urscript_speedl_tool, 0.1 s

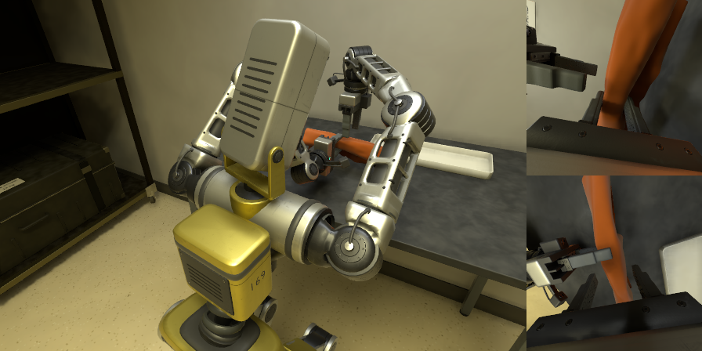R 251 401 877, 0 100 0, 60 0 80, 62. L 219 455 890, 61 0 79, 0 100 0, 37. Base. Camera 554, -3 54 84, 100 5 0

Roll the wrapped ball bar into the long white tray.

speedl(in_tool([0.000, 0.000, 0.000, 0.00, 0.00, 0.00]), a=5) # right
rq_move(111) # right
speedl(in_tool([0.000, 0.000, 0.000, 0.00, 0.00, 0.00]), a=5) # left
rq_move(193) # left
set_base([0.000, 0.000, 0.00])
